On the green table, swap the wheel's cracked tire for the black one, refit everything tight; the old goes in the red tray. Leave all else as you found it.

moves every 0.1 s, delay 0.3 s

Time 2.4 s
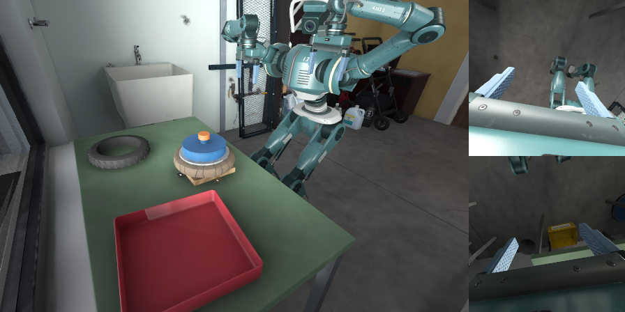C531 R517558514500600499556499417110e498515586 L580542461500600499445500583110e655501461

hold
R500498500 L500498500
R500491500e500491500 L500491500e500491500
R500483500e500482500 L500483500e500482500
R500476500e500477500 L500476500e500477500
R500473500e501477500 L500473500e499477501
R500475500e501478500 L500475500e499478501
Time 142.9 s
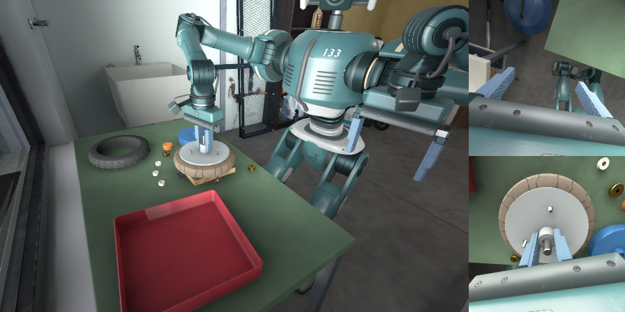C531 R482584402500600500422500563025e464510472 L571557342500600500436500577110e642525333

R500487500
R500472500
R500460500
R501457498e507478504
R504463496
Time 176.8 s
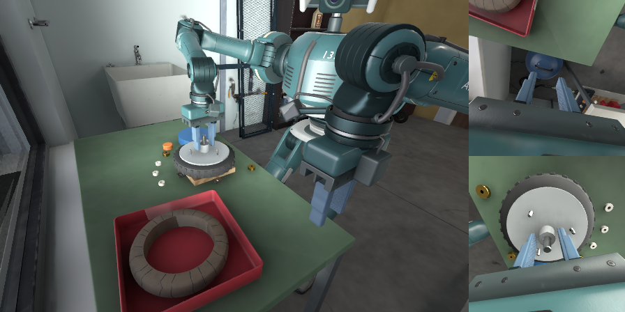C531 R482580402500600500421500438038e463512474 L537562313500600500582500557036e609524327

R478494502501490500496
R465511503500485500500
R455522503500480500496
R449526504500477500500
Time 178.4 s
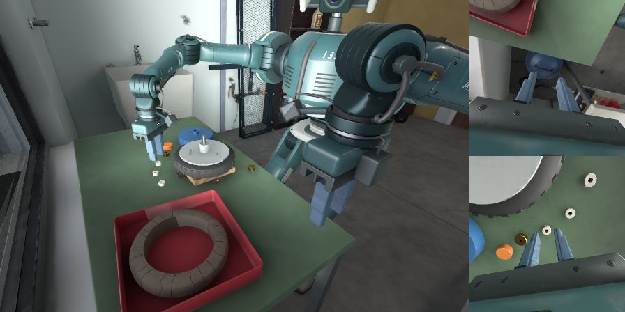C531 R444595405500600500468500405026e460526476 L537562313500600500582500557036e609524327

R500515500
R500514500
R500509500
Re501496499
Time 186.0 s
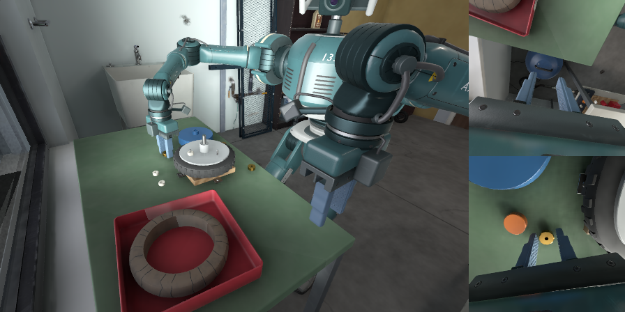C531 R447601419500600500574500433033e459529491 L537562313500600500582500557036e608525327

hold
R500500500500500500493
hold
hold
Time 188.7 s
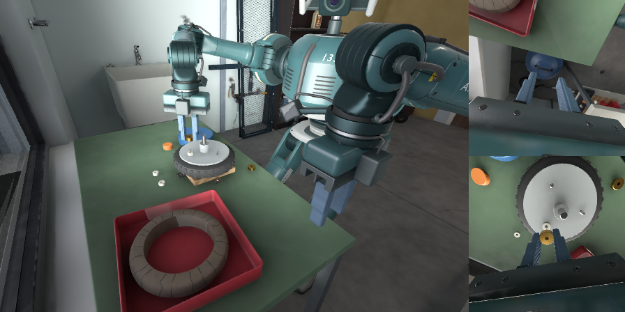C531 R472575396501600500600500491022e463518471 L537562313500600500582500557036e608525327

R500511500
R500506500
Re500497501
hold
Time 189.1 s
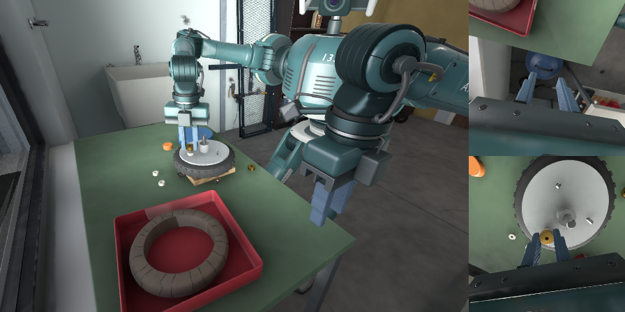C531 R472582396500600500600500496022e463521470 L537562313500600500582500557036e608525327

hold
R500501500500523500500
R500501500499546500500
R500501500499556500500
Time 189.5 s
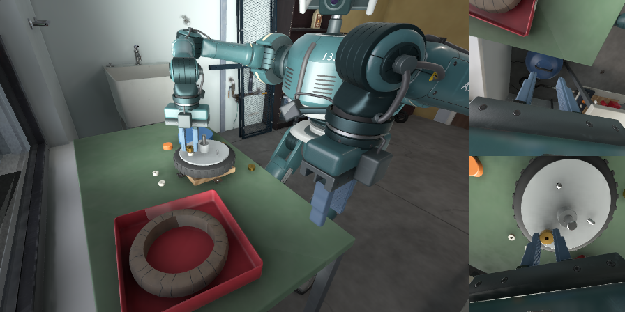C531 R472582396500600500600500496022e463521470 L537562313500600500582500557036e609525327

R500501500500558500500e501495500
R500501501500557500500
R500501501500557501500
R500501501500557501500
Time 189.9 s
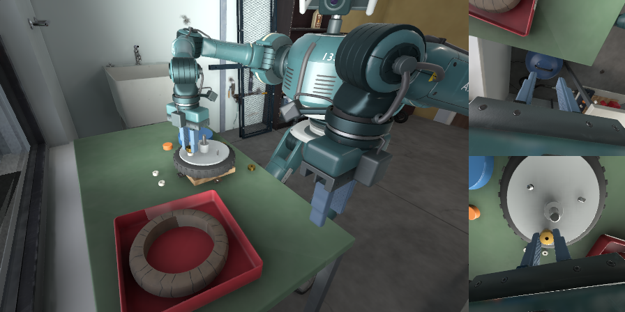C531 R472582396500600500571500430022e463519470 L537562313500600500582500557036e609525327

R500501500500557501500e502493499
R499501500500557500500
R500501500500557500500
R500501501500557501500
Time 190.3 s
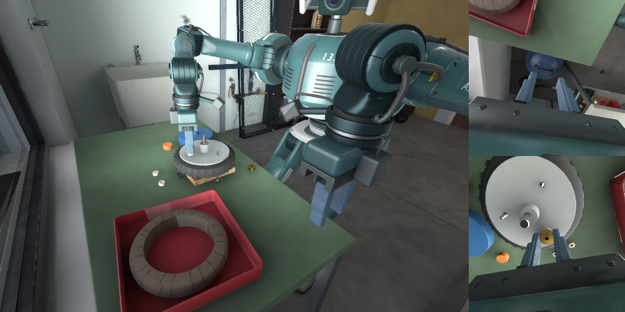C531 R472582396500600500496500400022e463517470 L537562313500600500582500557036e609525327

R500501501500557501500e502492499
R500501500500557500500
R500501500500557500500
R500501500500556501500e503491498
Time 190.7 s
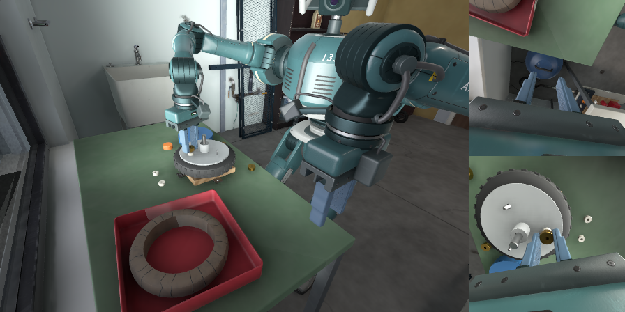C531 R472582396500600500423500436022e464515470 L537562313500600500582500557036e608525327

R500501500500557501500
R500501500500557501500
R500501500500556501500
R501501500500556501500e504490497
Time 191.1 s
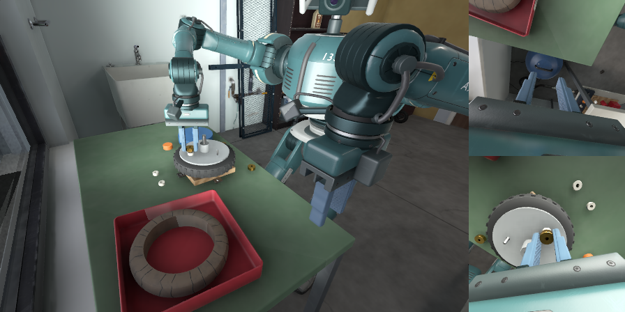C531 R472583396500600500401500515022e465512470 L537562313500600500582500557036e609525327

R501501500500556501500
R501501500500557500500
R500501500500557500500
R500501500500556500500e506489495
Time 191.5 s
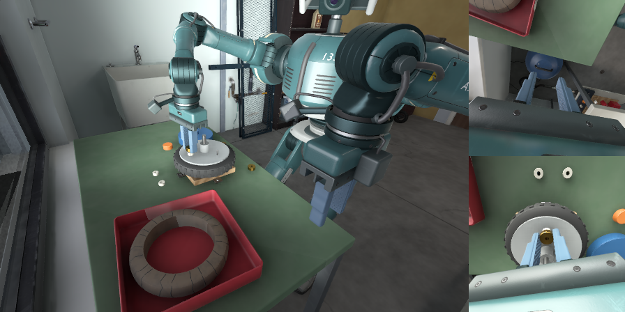C531 R472583396500600499444500583022e466508469 L537562313500600500582500557036e609525327

R500501500500556500500
R500501500500557500500
R500501500500557500500
R500501500500557501500
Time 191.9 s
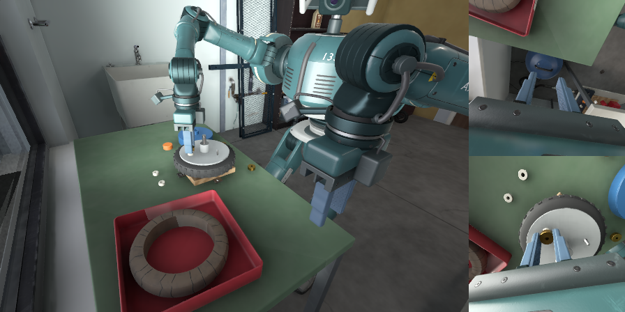C531 R472583396500600500524500597022e469504468 L537562313500600500582500557036e609525327

R500501500500553501510
R500501500500533500508
R500500500500512500500
R500499499
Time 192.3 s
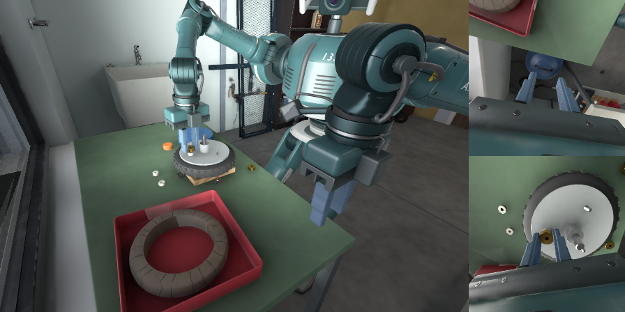C531 R472583396500600500588500548025e471500466 L537562313500600500582500557036e609525327

R500499499500496500500
R500500499500476500500
R500500500500456500500
R500500501500446500500
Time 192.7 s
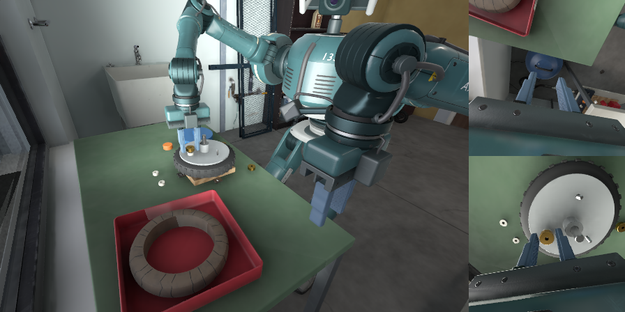C531 R472583396500600500592500540030e471499466 L537562313500600500582500557036e609525327

R500500500500444500500e495508503
R500501500501443500500
R500500500500443500500
R500500500500443499500
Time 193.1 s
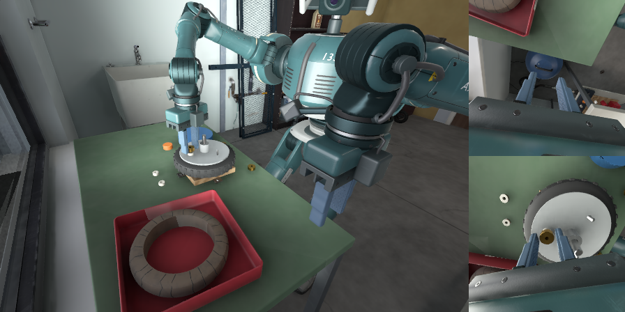C531 R472583396500600500542500591030e469503467 L537562313500600500582500557036e609525327

R500500500500443499500
R500500500500444500500
R500500500500444500500e498505502
R500500500500443500500
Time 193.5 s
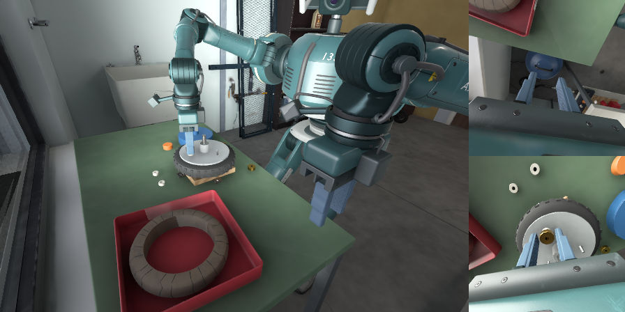C531 R472583396500600500460500592030e467508468 L537562313500600500582500557036e609525327

R500500500500444500500
R500500500500444500500
R500500500500443499500
R500500500500443499500
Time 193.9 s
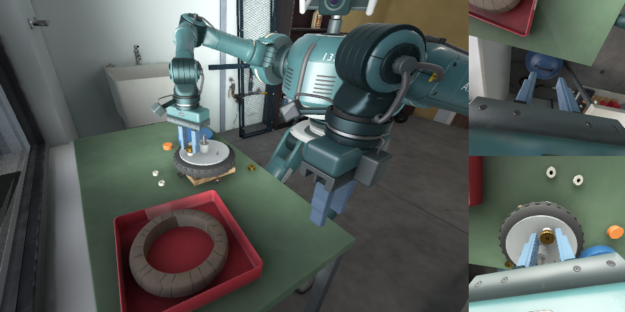C531 R472583396500600500405500532030e465511469 L537562313500600500582500557036e609525327

R500500500501443500500e499505500
R500500500500443500500
R500500500500443500500
R500500500500444500500
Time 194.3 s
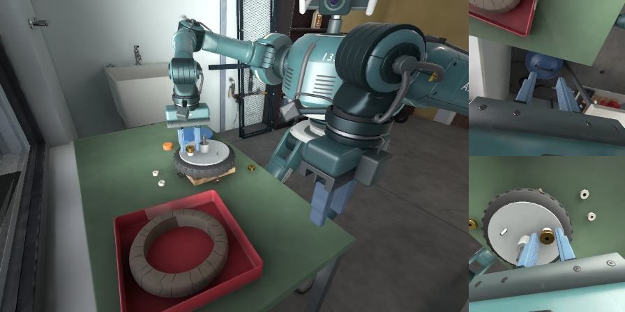C531 R472583396500600500413500452030e464514470 L537562313500600500582500557036e609525327

R500500500500443500500e499503500
R500500500501443499500
R500501500501443499500
R500501500500444500500
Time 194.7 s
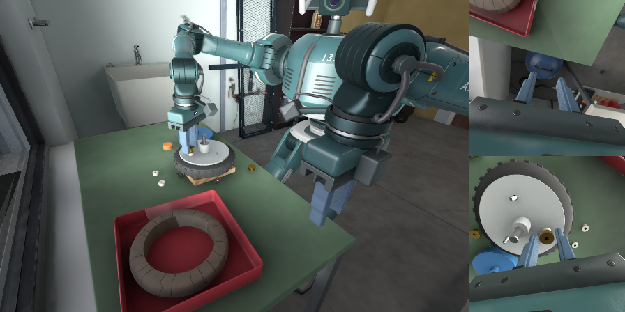C531 R472583396500600500477500403030e464517470 L537562313500600500582500557036e608525327

R500500500500444500500
R500500500500444499500
R500500500500443499500e500501499
R500500500500443500500
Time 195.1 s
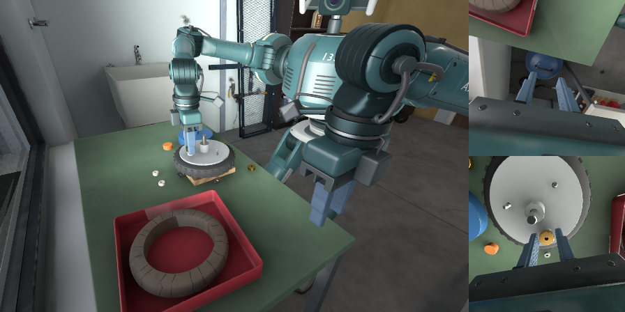C531 R472583396500600500557500418030e463520470 L537562313500600500582500557036e609525327

R500499500500447500500
R500500500500467500500
R500500500500488500500
hold
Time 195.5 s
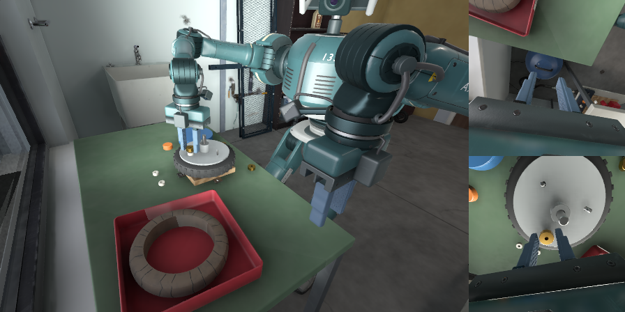C531 R472583396500600500599500486030e463521471 L537562313500600500582500557036e609525327

R500500500500500500493
hold
hold
R500500500500500500493
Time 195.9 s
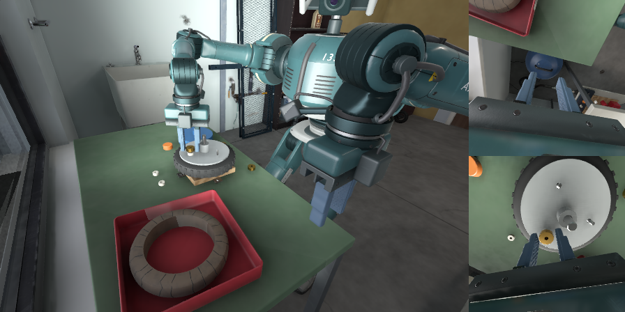C531 R472583396500600500600500496030e463521471 L537562313500600500582500557036e609525327

hold
R500500500500500500493
R500500500500500500504
hold
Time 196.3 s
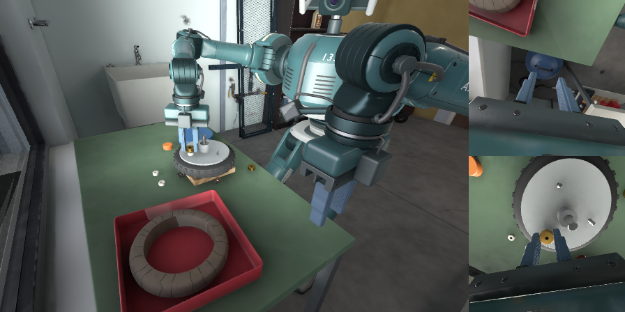C531 R472583396500600500600500496024e463521471 L537562313500600500582500557036e609525327

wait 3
R500500500500523500500
R500500500500547500500
R500500500500556500500
R500500500500556500500e501494500
R500500500500556500500
R500500500500557501500
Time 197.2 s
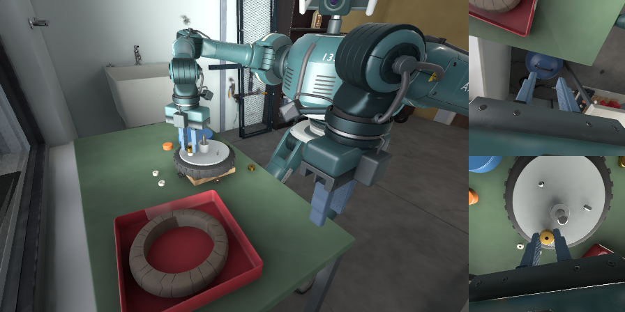C531 R472583396500600500584500446024e463521471 L537562313500600500582500557036e608525327

R500500500500557501500
R501500500500557500500e502492499
R501500500500557500500
R500500500500557500500
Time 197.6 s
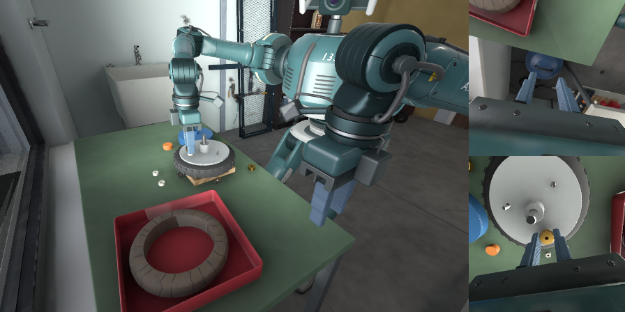C531 R472583396500600500516500401024e463519470 L537562313500600500582500557036e609525327

R500500500500556501500
R500500500500556501504
R500500500500557501500e502493499
R500500500500557500500
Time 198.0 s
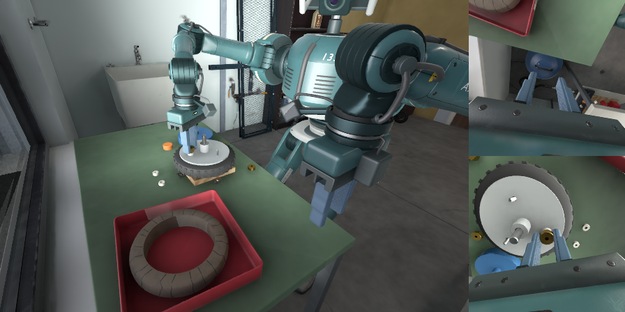C531 R472583396500600500438500422023e464516470 L537562313500600500582500557036e609525327

R500500500500557501500e503491499
R500500500500557501500
R500500500500557501500
R500500501500556501500e503491498
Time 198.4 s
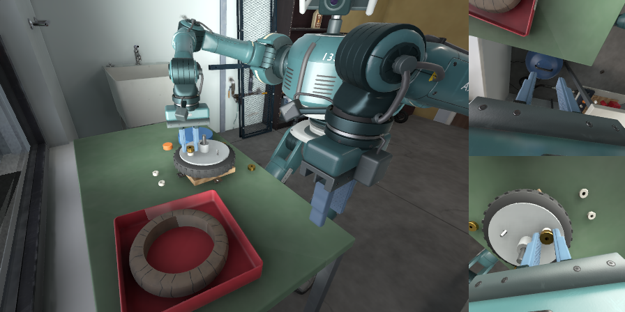C531 R472583396500600500400500494022e465513470 L537562313500600500582500557036e609525327

R500500500500557501500
R500500500500557501500
R500500500500556501500
R500500501500556501500e505489497
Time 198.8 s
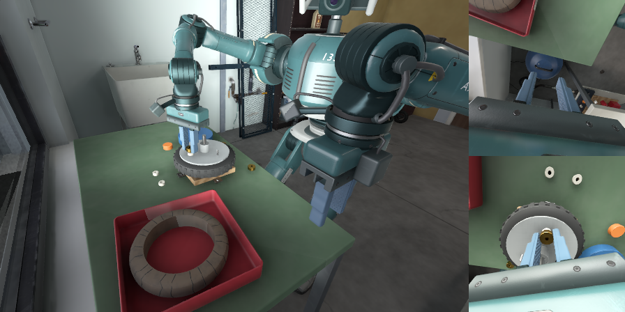C531 R472583396500600500429500570022e466510469 L537562313500600500582500557036e608525327

R500500501500557501500
R500500500500557500500
R500500500500557500500
R500500500500557500500e507488495
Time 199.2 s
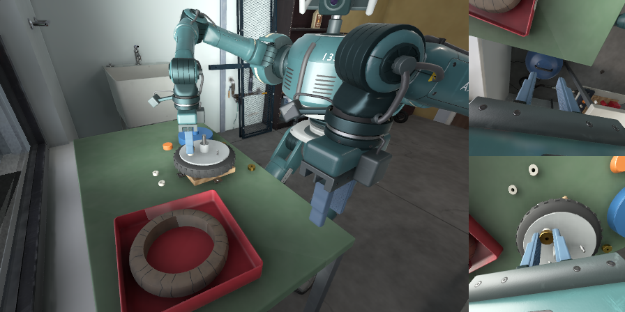C531 R472583396500600500504500600022e468506468 L537563313500600500582500557036e609525327

R500500500500556500500
R500500500500553500510
R500500500500534500508
hold
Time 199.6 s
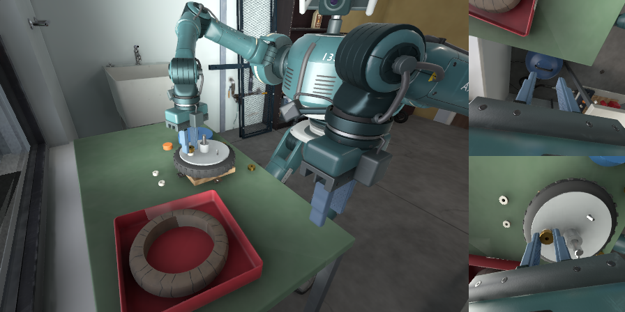C531 R472583396500600500577500564022e470501467 L537562313500600500582500557036e609525327

hold
R500500500500496500500
R500500500500477500500
R500500500500456500500
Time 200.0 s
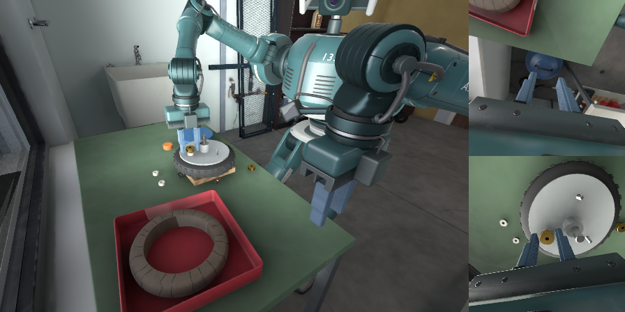C531 R472583396500600500592500538030e471500466 L537562313500600500582500557036e609525327

R500500500500445500500
R500500500500443500500
R500500500501444500500
R500500500500443500500e496508502
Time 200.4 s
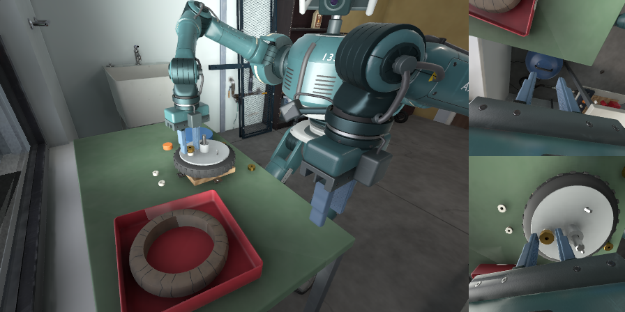C531 R472583396500600500559500580030e469503467 L537562313500600500582500557036e609525327

R500500500500443500500
R500501500500444500500
R500501500500443499500
R500500500500444499500
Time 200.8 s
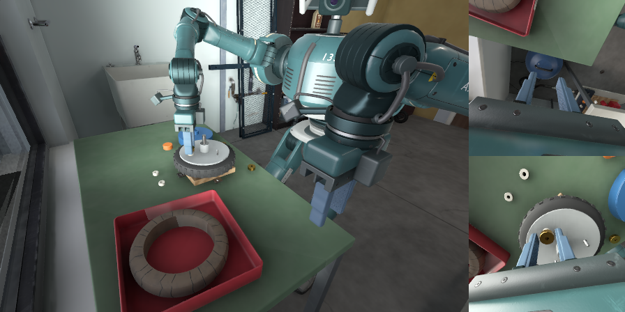C531 R472583396500600500480500598030e467507468 L537562313500600500582500557036e608525327

R500500500500444500500e498505501
R500500500500443500500
R500500500500443500500
R500500500500443500500
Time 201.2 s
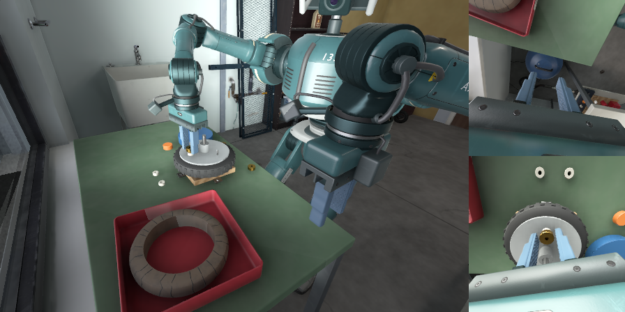C531 R472583396500600500414500551030e465511469 L537562313500600500582500557036e609525327

R500500500500443500500
R500500500501443499500
R500500500500444499500e499504500
R500500500500444500500
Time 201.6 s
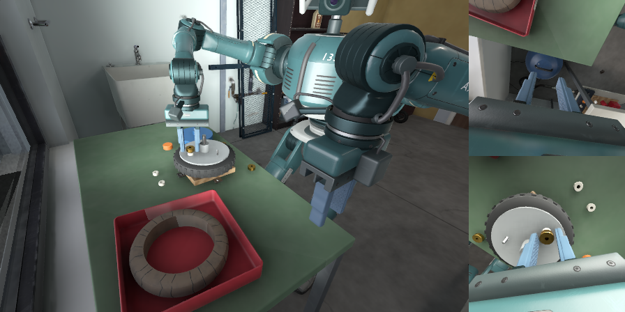C531 R472583396500600500405500470030e464514470 L537562313500600500582500557036e609525327

R500500500500444500500
R500500500500443500500
R500500500500443499500
R501500500501444499500
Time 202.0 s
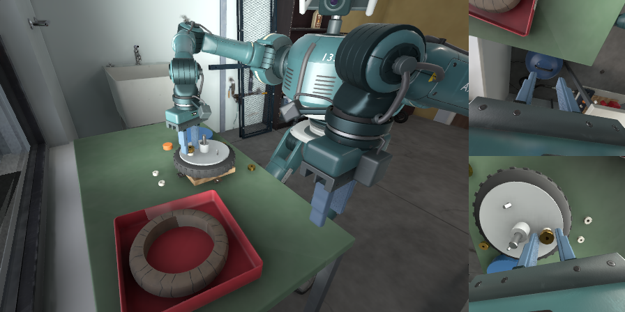C531 R472583396500600500458500409030e464517470 L537562313500600500582500557036e609525327

R500500499500444500500e500501499
R500501500500444500500
R500500500500443500500
R500500500500443500500
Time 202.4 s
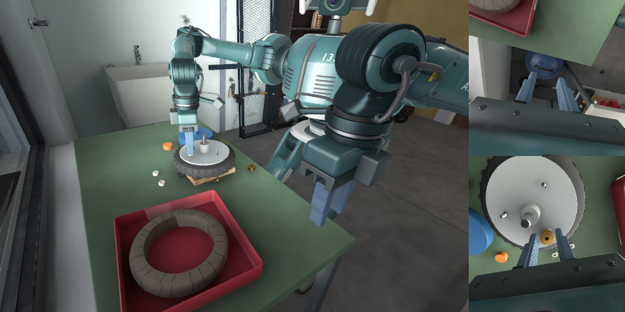C531 R472583396500600500539500408030e463519470 L537562313500600500582500557036e609525327

R500500500500443500500
R500500500501448500500
R500500500501467500500
R500500500500487500500
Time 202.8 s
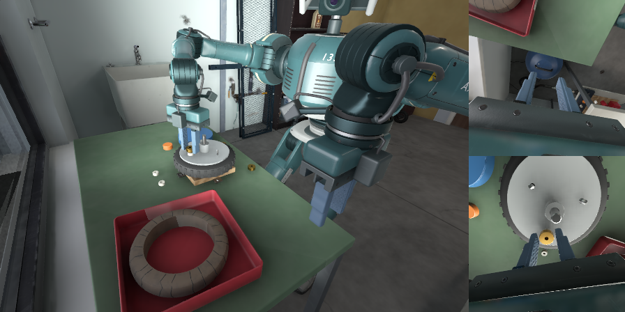C531 R472583396500600500594500467030e463521471 L537562313500600500582500557036e608525327

hold
R500500500500500500493
hold
R500500500500501500493
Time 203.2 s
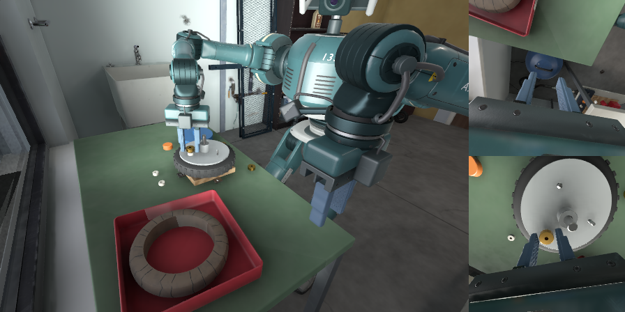C531 R472583396500600500600500497030e463522471 L537562313500600500582500557036e608525327

hold
hold
R500500500500500500493
R500500500500500500504
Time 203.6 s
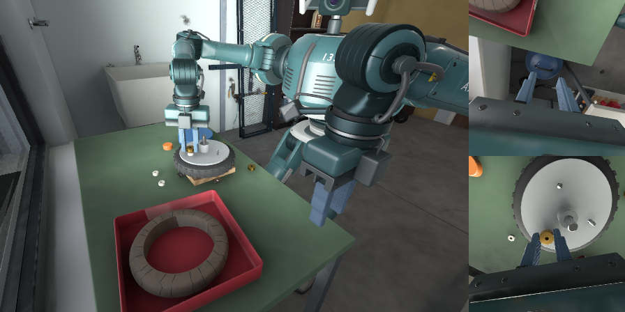C531 R472583396500600500600500496023e463522471 L537562313500600500582500557036e608525327

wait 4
R500500500500523500500e501494500
R500500500500546500500
R500500500500555500500
R500500500500556500504
R500500500500557501500
R500500500500557501500e501494500
